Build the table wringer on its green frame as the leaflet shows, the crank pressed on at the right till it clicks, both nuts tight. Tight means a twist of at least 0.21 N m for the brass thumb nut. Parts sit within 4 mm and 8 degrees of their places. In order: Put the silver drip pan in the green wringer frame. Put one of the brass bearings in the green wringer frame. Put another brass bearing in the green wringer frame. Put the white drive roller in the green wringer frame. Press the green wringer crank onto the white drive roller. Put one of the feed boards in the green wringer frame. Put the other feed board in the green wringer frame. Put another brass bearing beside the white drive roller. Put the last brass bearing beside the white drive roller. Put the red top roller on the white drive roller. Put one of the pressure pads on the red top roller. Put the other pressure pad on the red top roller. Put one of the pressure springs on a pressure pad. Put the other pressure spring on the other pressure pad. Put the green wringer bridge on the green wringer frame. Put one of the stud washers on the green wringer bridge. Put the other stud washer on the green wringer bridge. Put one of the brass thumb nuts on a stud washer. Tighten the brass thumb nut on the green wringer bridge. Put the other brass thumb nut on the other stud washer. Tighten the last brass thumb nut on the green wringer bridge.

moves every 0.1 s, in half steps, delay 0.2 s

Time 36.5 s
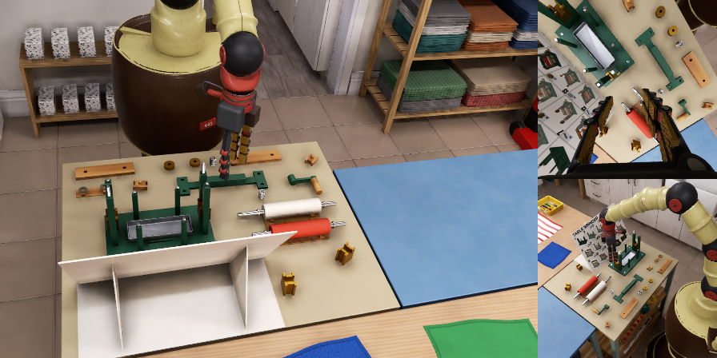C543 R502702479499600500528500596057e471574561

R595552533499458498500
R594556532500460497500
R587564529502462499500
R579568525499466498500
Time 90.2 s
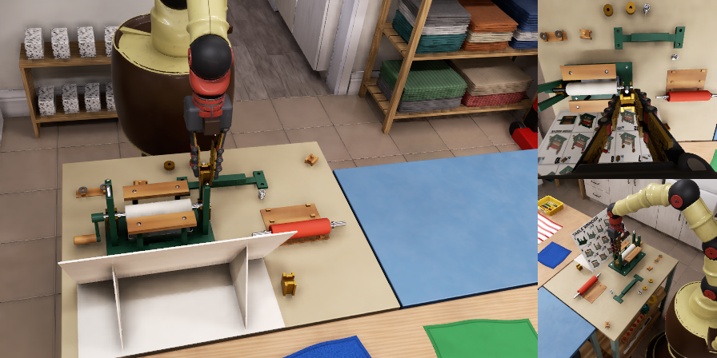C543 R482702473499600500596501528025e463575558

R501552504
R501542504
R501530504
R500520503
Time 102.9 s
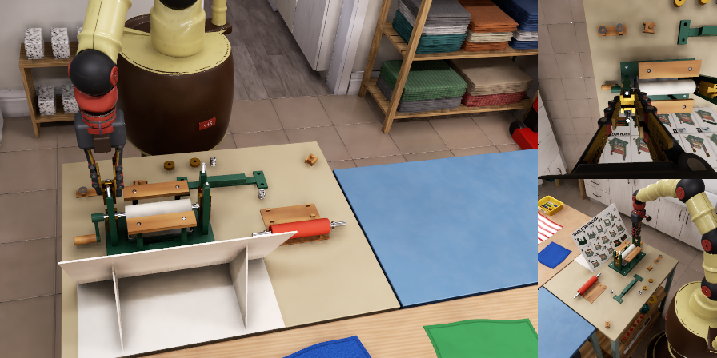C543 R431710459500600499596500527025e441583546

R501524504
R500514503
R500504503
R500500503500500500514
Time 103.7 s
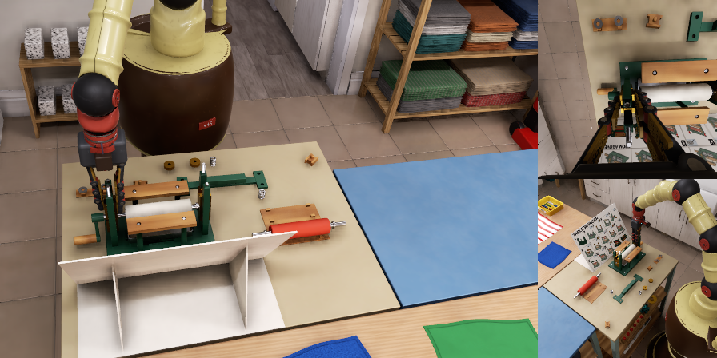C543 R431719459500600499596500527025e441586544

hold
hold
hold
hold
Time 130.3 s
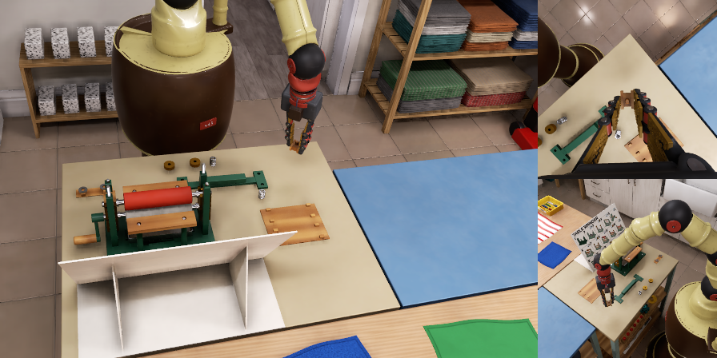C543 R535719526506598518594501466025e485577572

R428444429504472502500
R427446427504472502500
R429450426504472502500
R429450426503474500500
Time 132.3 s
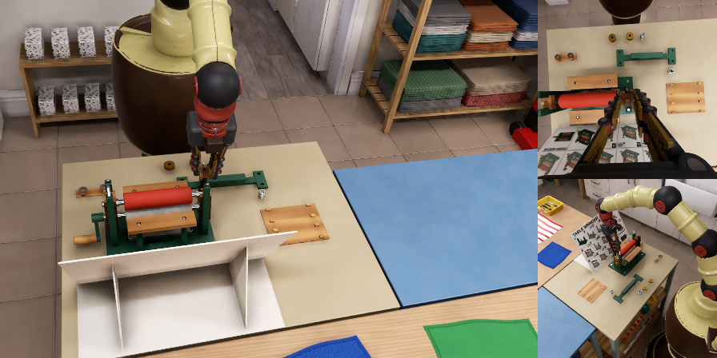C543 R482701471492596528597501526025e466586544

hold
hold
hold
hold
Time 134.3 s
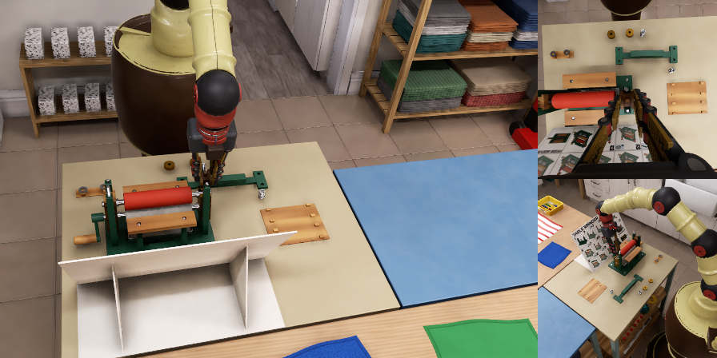C543 R483704471492596527596500527025e467587543

hold
hold
R499514506
R499532506
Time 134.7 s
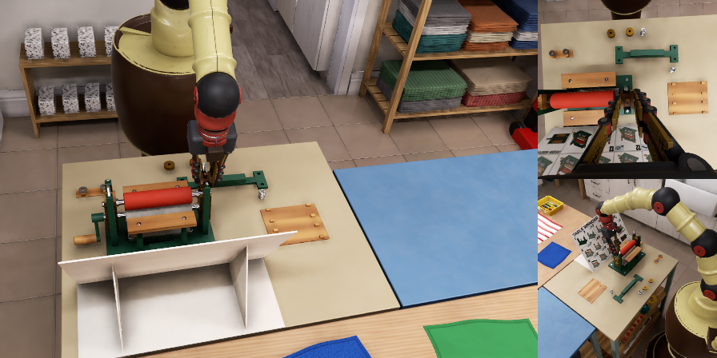C543 R483705471492596527596500527025e467588543

R499538506
R501534504
R499522506
R499510506500502500515
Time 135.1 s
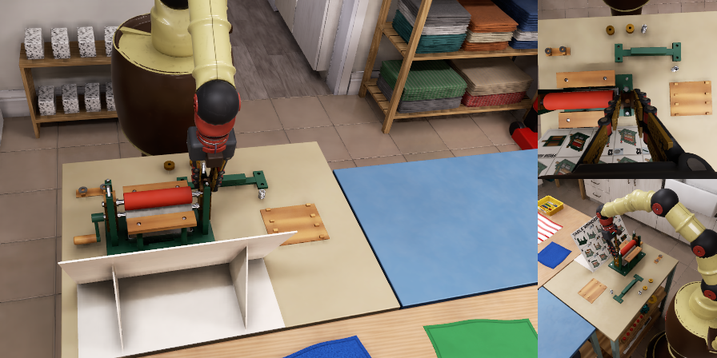C543 R483710471492596527596500527025e467590541

R499502506500502500506
hold
hold
hold
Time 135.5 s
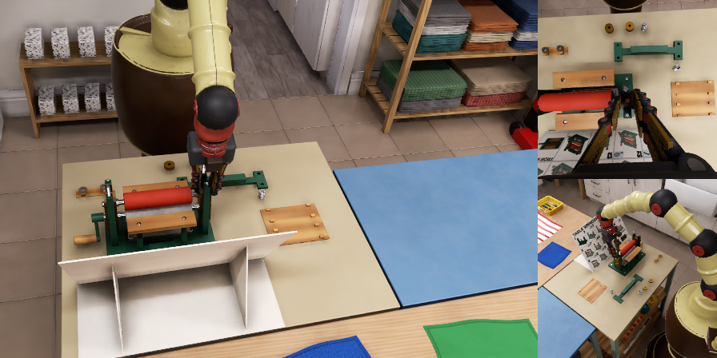C543 R483712471493596527596500526025e467591541

hold
hold
hold
R501468502
R501438502500498500504
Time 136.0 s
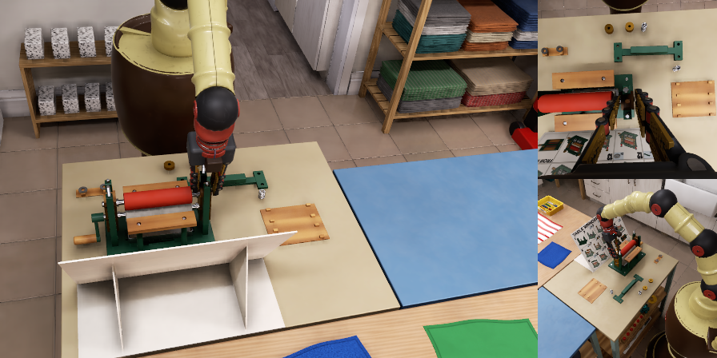C543 R483712471493596527597500526031e467591540

R501414502
R502416509500500500500
R517430520497502500500
R535458536496502501500
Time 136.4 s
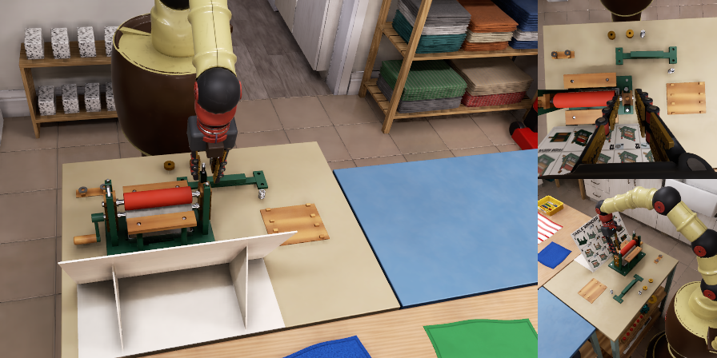C543 R483698471493596527596500527031e466585545

R555496556493502500500
R568524566490504497500
R570546570488506497500
R566556568488506497500
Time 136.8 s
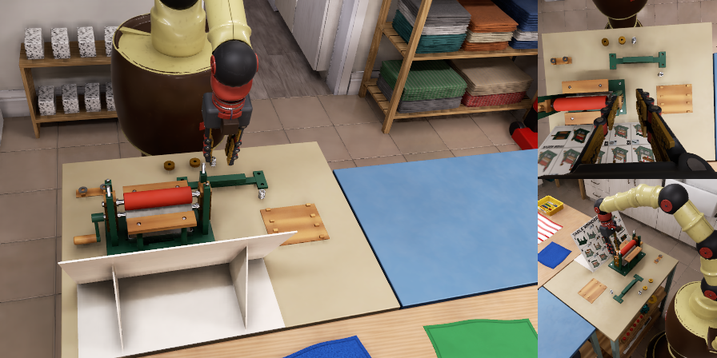C543 R493696481493597522597501525035e470579555

R562564566486504495500
R559570561486504495500
R555576556486506495500
R550582550486506495500
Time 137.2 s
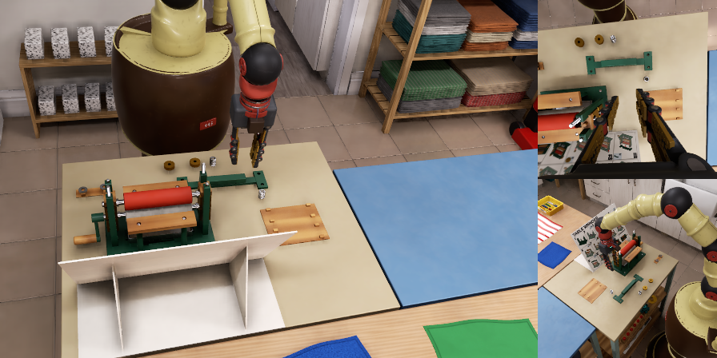C543 R507709494496599512598501521035e475577562

R543586543486504495500
R535586536489504496500
R521574524492504496500
R510558513492502496500
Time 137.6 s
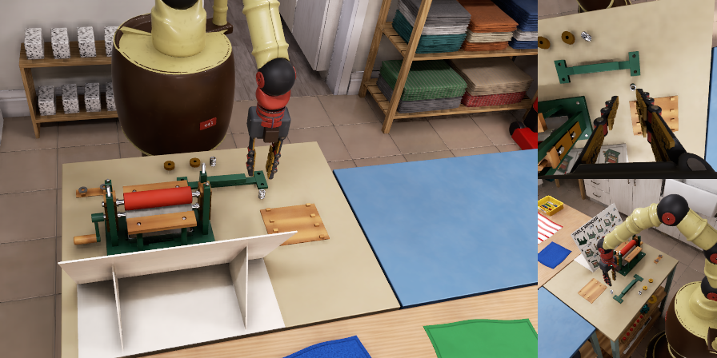C543 R517728503498600504598501518035e482582563

R502536506
R500520503
R498506501
hold
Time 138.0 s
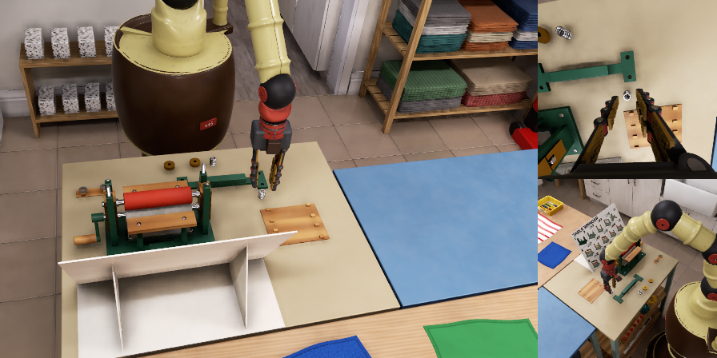C543 R518737505500600500599500517035e484586561

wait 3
R497498500
R496498498
hold
hold
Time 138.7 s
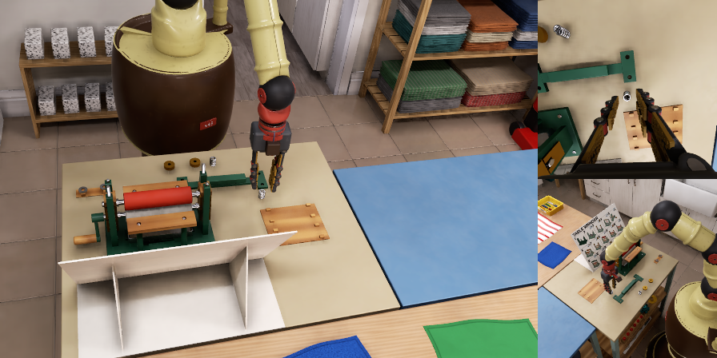C543 R518737504500600500599500517035e484586560

hold
R498516501
R498532501500500500475
R498534501
R499520498
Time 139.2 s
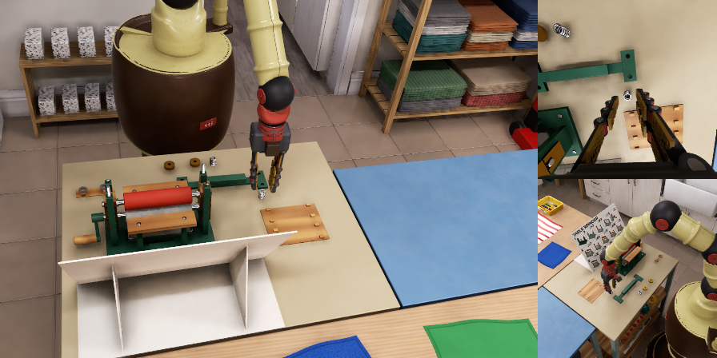C543 R518740504500600500599500517035e486588558

R498508501
hold
hold
R497498502
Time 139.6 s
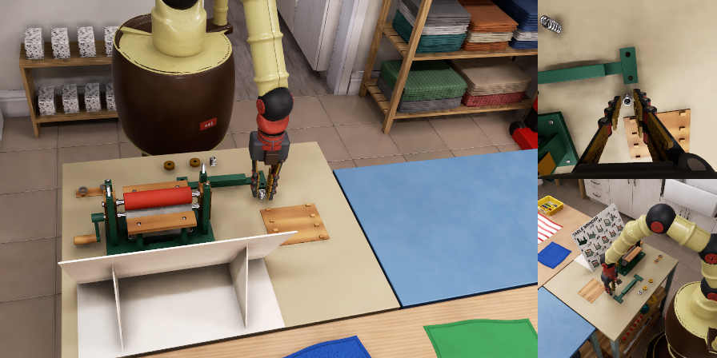C543 R518744504500600500599500517017e486590557

hold
R498498501500500500494
R498492501
R497470500
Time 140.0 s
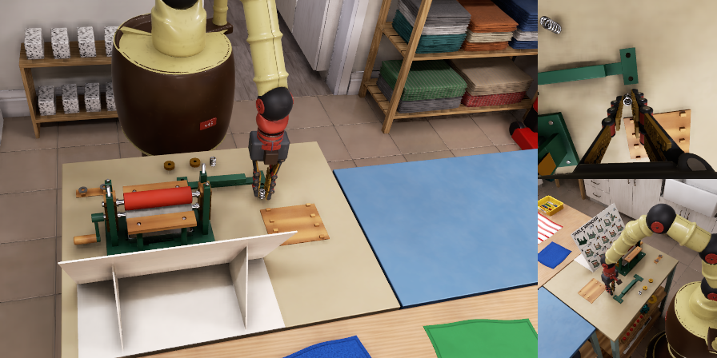C543 R518744504500600500599500517016e486590557

R492442496
R481416484500498500500
R469404473
R459402463500496500500
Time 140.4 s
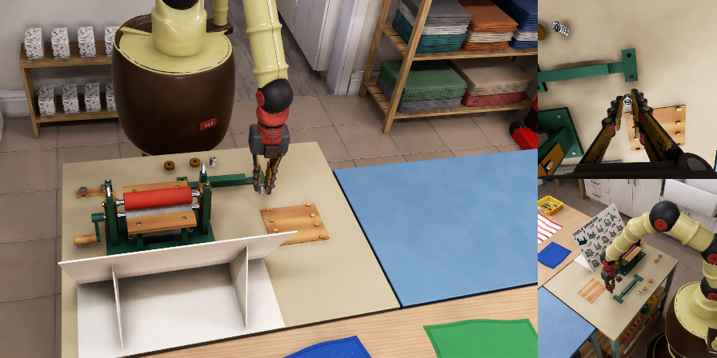C543 R516734503500600500598500518016e483584561

R453406458500494500500
R448410454
R447412453501496502500
R444416452501494502500
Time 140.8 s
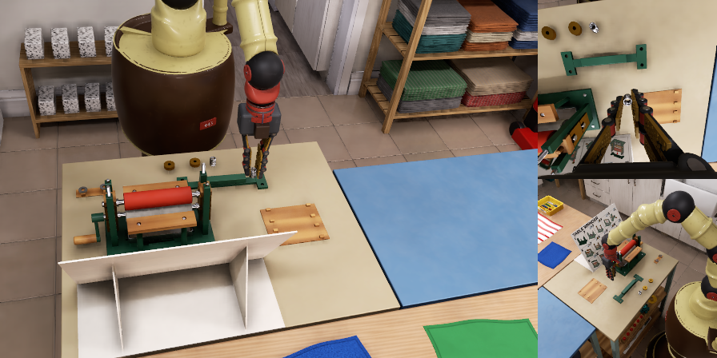C543 R507715495501600500598499521016e474576566

R443416448500494500500
R439420446498494501500
R437424447500494503500
R439436446
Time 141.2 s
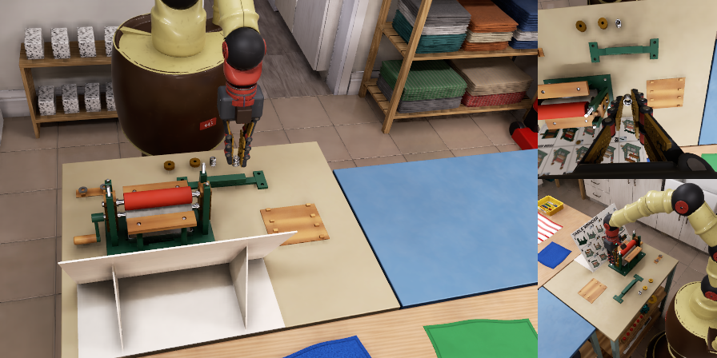C543 R495698484501600500597499524016e466571567

R440452447501498502500
R454490459498498501500
R472524476498498501500
R490544493
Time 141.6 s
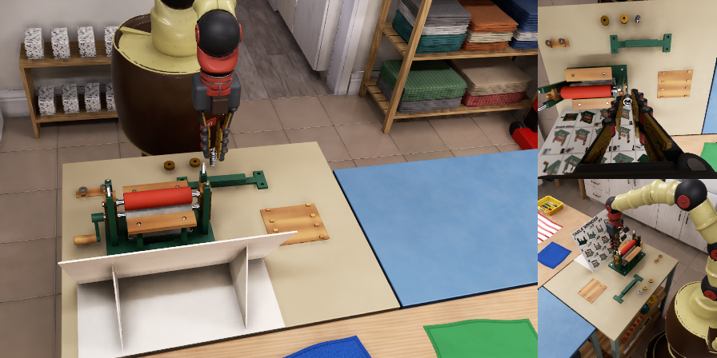C543 R483690474500600501596500527016e462571564

R498546501
R499540506
R499530506
R500522503
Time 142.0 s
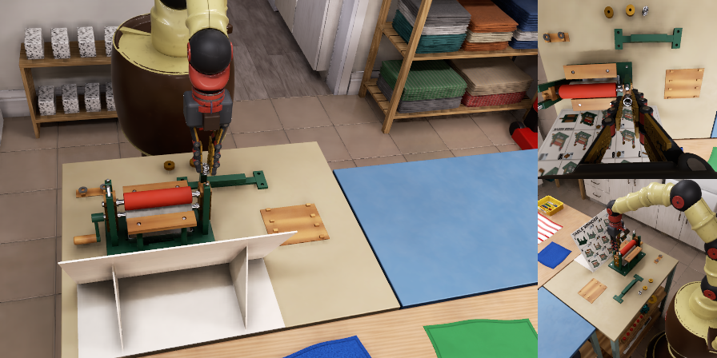C543 R482699472499600500596500527015e463575560

R500516503
R500508503
hold
hold
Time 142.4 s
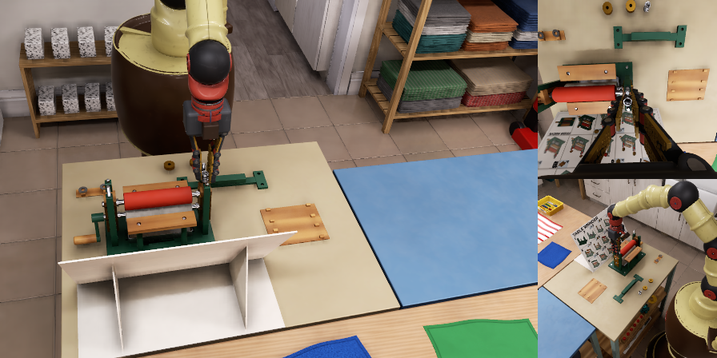C543 R482703472500600500596500527015e463576558

hold
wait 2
R504496505
hold
hold
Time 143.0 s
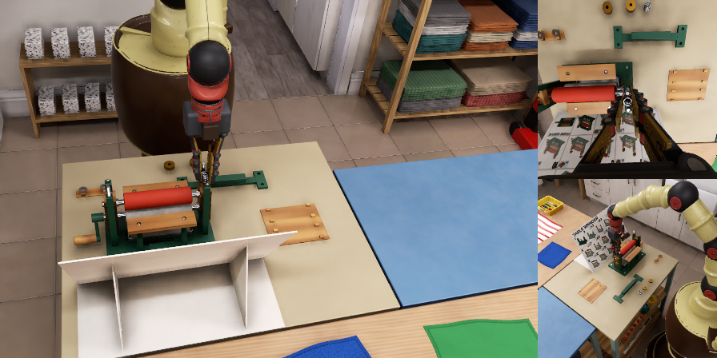C543 R482703472500600500596500527015e463576558

hold
hold
R500500503
R500504503
R501506504
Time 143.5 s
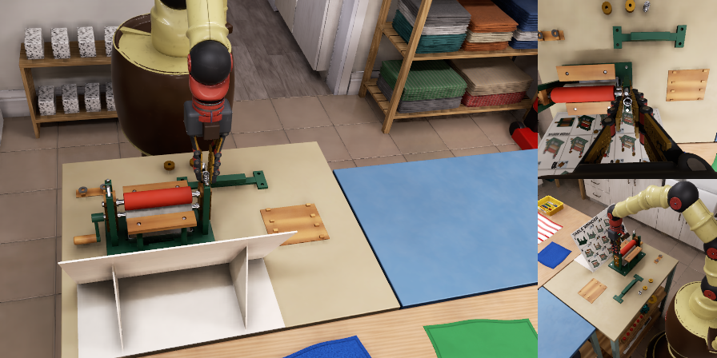C543 R482703473500600500596500527015e463576558

R501508504
R501508504
R498508504
R500508503
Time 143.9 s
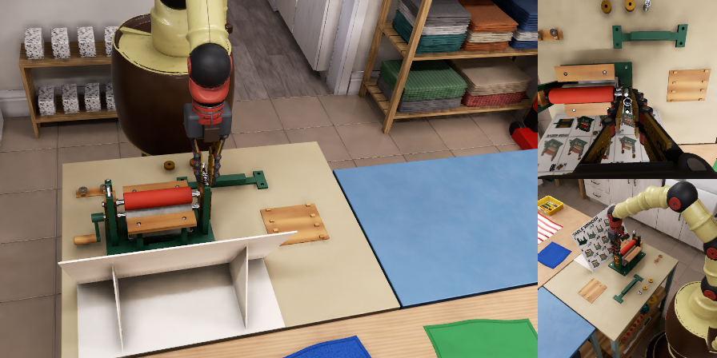C543 R482705472500600500596500527015e463577557

R500508503
hold
hold
R500498503500500500514
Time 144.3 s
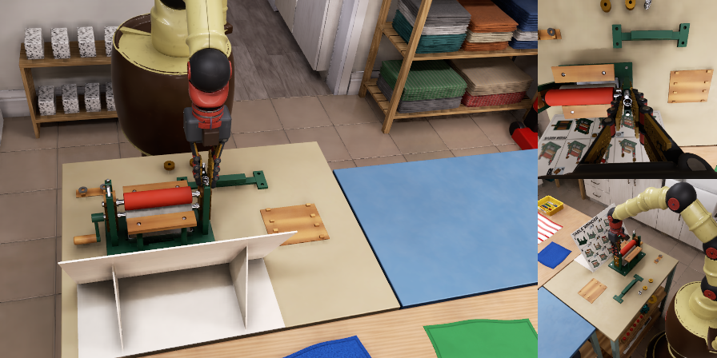C543 R482708473500600500596500527015e463578556

R500498503500500500510
hold
hold
hold
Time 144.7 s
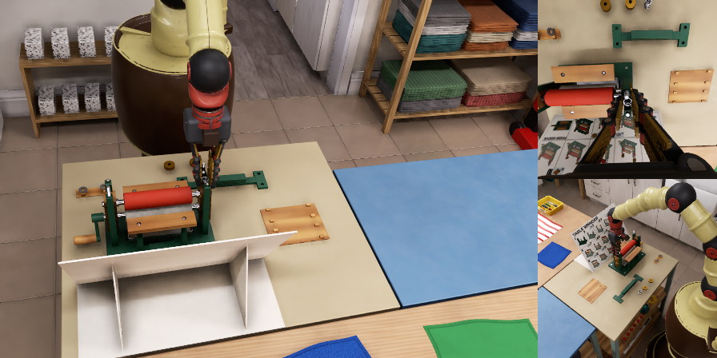C543 R482708473500600500596500527020e463578556

hold
hold
hold
R501468504500500500509
R502438506
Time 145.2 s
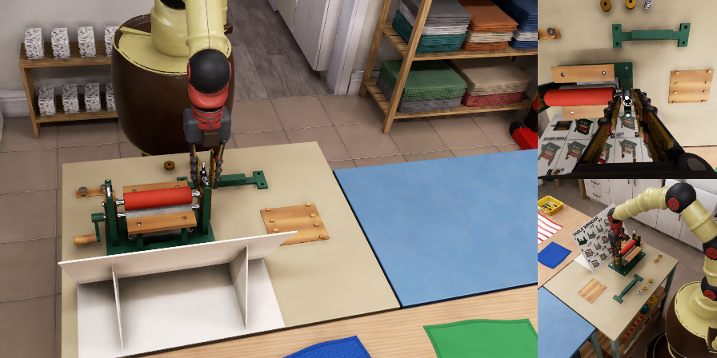C543 R482708473500600500596500527026e463578556

R502414516
R501414534500502500500
R499438558
R502472582500504500500
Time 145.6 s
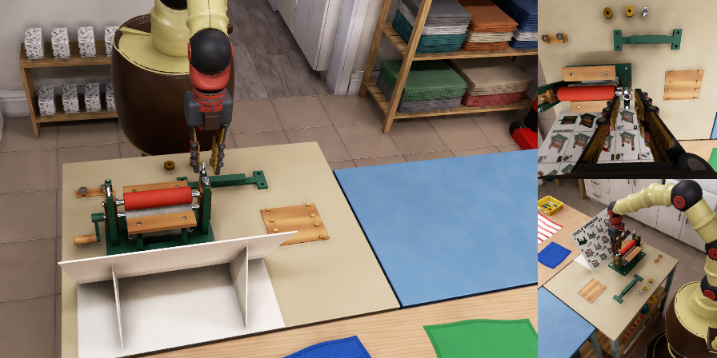C543 R482694476500600500596500527035e462572565

R501512597503504500500
R502534599503504500500
R499554598503504500500
R501560594500504500500
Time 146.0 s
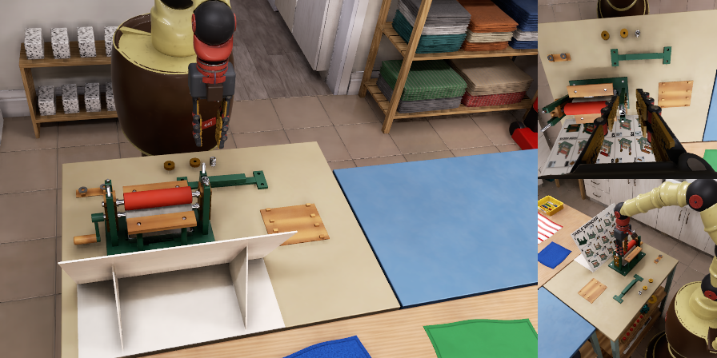C543 R483694494500600500597500524035e460566577

R500566590500504500500
R500568586502506499500
R500572583
R499576578500504500500
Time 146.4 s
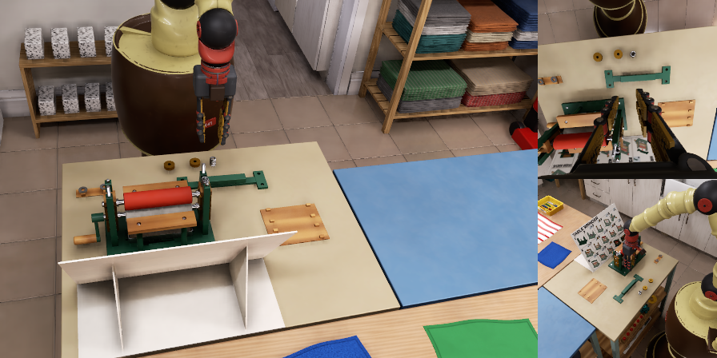C543 R483708512500600500598500521035e460566583

R498582574500504500500
R499582568500504500500
R498578557
R500568543502502499500
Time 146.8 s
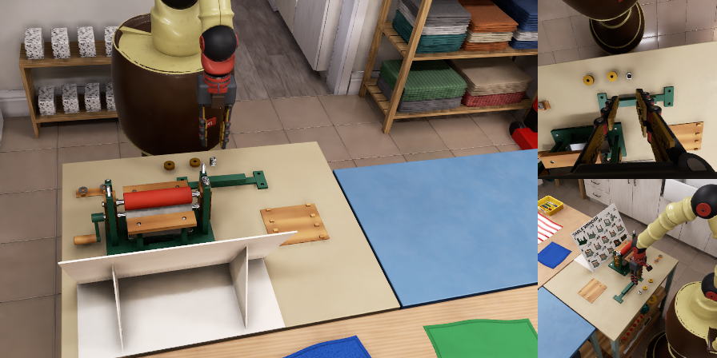C543 R483725527499600500598501518035e463570582

R498550527
R497530512
R498512504
hold
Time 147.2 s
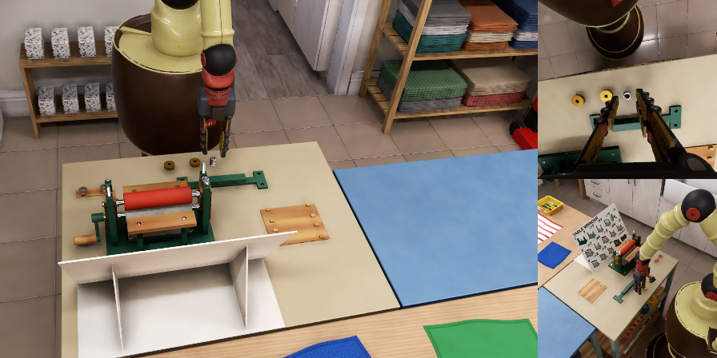C543 R484737533500600501599500517035e466575576

hold
hold
hold
hold
R497498500
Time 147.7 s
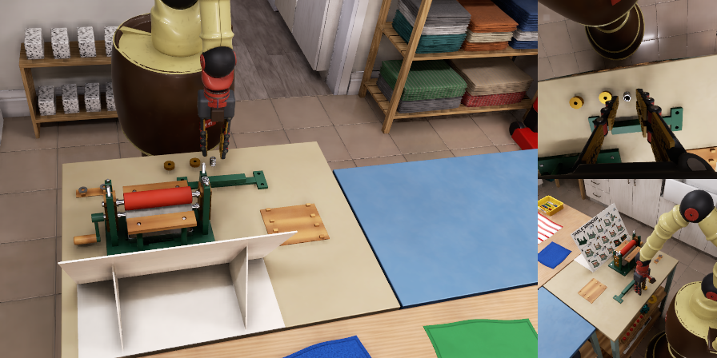C543 R484738533500600501599500517035e466575576

hold
R497498500
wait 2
R500514500
R499530498498500501475
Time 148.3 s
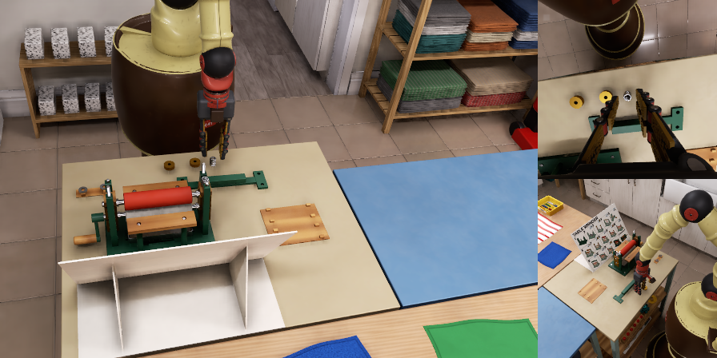C543 R483738533500600501599500517035e466575576

R497532500
R500522500
R498510501499500498500
hold
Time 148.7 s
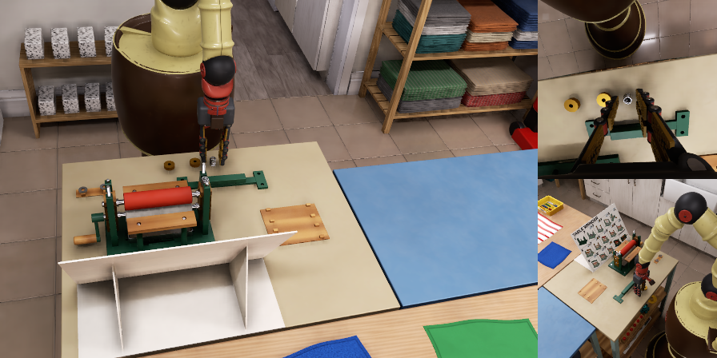C543 R484744532499600500599501517032e468579571

hold
hold
hold
R498470497
